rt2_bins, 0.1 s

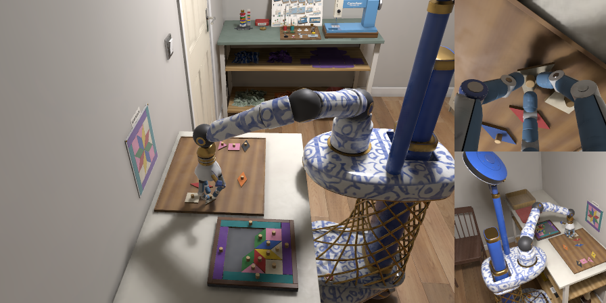R 569 205 837, 0 -1 -100, 100 3 0, 18, tips 0 -17 147, 15 9 147, -15 9 147. Base. Camera 377 1150 1717, 10 -80 -59, -99 -9 -5

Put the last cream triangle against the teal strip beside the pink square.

0 128 128 127 128 128 128 240 128 128 128 128 128 128 128 128 128 128 128 128
